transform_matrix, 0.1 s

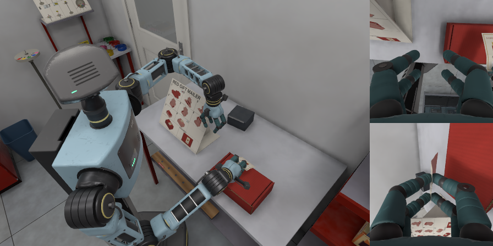R 504 69 193, 51 68 -53, -37 -38 -85, 0, tips 19 -5 130, 19 7 131, -19 5 130, -19 -8 129. L 404 238 260, 0 0 -100, 72 -69 0, 35, tips 19 26 132, 19 -26 131, -19 -26 131, -19 26 131. Base. Camera 361 -480 991, -8 71 -70, 100 3 -8
right matrix: 0.772 -0.374 0.513 0.504 -0.632 -0.376 0.677 0.069 -0.061 -0.848 -0.527 0.193; gripper: 0.000; thumb: 0.019 -0.005 0.130; index: 0.019 0.007 0.131; middle: -0.019 0.005 0.130; ring: -0.019 -0.008 0.129
left matrix: 0.693 0.721 -0.001 0.404 0.721 -0.693 -0.003 0.238 -0.003 0.001 -1.000 0.260; gripper: 0.035; thumb: 0.019 0.026 0.132; index: 0.019 -0.026 0.131; middle: -0.019 -0.026 0.131; ring: -0.019 0.026 0.131
base: 0.000 0.000 0.000

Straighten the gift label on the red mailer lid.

right matrix: 0.777 -0.375 0.506 0.503 -0.627 -0.377 0.682 0.076 -0.064 -0.847 -0.528 0.194; thumb: 0.019 0.001 0.127; index: 0.019 -0.002 0.127; middle: -0.019 -0.002 0.126; ring: -0.019 0.000 0.126
left matrix: 0.693 0.721 -0.001 0.404 0.721 -0.693 -0.002 0.238 -0.002 0.001 -1.000 0.260; gripper: 0.036
base: 0.000 -0.001 -0.009
